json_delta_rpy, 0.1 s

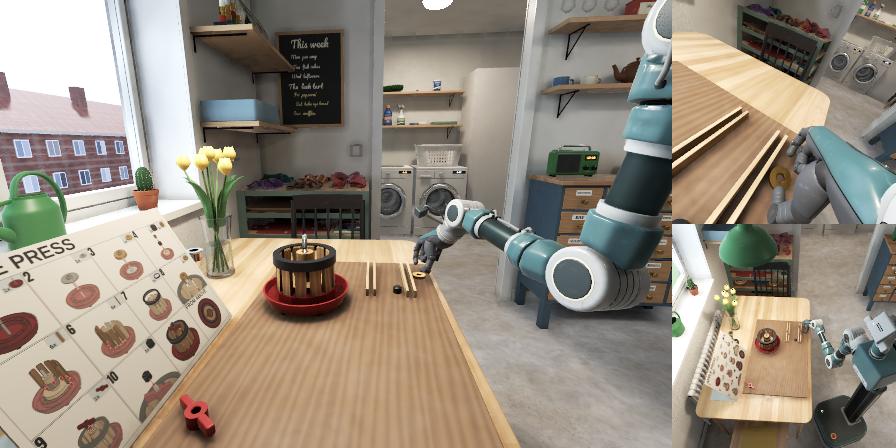R 126 -661 786, 31 -7 -95, -24 -97 0, 29, tips 16 17 108, 16 77 110, 6 43 74, -10 40 66, -21 39 59. Base. Camera 595 99 1136, -28 -93 -24, -96 29 -1

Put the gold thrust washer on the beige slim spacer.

{"arm": {"grip": 0.22, "thumb": {"thumb_x": 0.0, "thumb_y": 5.4, "thumb_z": 0.1}, "index": {"index_x": 1.1, "index_y": -5.4, "index_z": -0.8}, "middle": {"middle_x": 0.0, "middle_y": 0.2, "middle_z": -2.4}, "ring": {"ring_x": 0.0, "ring_y": 0.0, "ring_z": -2.5}, "little": {"little_x": -0.2, "little_y": 0.0, "little_z": -2.0}}}
